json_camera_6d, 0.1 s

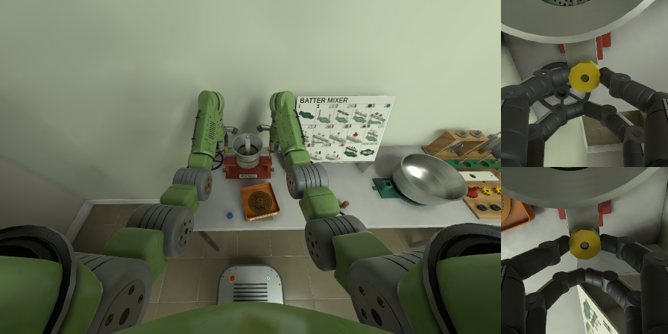R 118 -89 819, 0 57 82, 8 -82 57, 22, tips 18 -18 145, 18 20 146, -18 5 140, -18 -4 141. L -144 -91 819, 0 57 82, -15 81 -57, 22, tips 19 19 145, 18 -19 146, -18 -5 141, -18 5 140. Base. Head 0 55. Camera 808, 0 -57 -82
{"right": {"position": [0.118, -0.089, 0.819], "rotation": [-0.997, -0.061, 0.048, 0.077, -0.816, 0.573], "gripper": 0.022, "thumb": [0.018, -0.018, 0.145], "index": [0.018, 0.020, 0.146], "middle": [-0.018, 0.005, 0.140], "ring": [-0.018, -0.004, 0.141]}, "left": {"position": [-0.144, -0.091, 0.819], "rotation": [0.989, 0.122, -0.086, -0.149, 0.809, -0.568], "gripper": 0.022, "thumb": [0.019, 0.019, 0.145], "index": [0.018, -0.019, 0.146], "middle": [-0.018, -0.005, 0.141], "ring": [-0.018, 0.005, 0.140]}, "base": [0.000, 0.000, 0.000], "head": [-0.005, 0.955]}

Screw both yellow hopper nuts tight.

{"right": {"position": [0.118, -0.088, 0.817], "rotation": [-0.973, -0.187, 0.137, 0.232, -0.796, 0.560], "gripper": 0.007, "thumb": [0.019, 0.014, 0.128], "index": [0.016, -0.026, 0.116], "middle": [-0.018, -0.023, 0.121], "ring": [-0.018, 0.025, 0.120]}, "left": {"position": [-0.143, -0.094, 0.820], "rotation": [0.953, 0.247, -0.174, -0.302, 0.780, -0.548], "gripper": 0.007, "thumb": [0.018, -0.015, 0.127], "index": [0.020, 0.027, 0.116], "middle": [-0.018, 0.024, 0.121], "ring": [-0.018, -0.024, 0.120]}, "base": [0.000, 0.000, 0.000], "head": [-0.003, 0.955]}
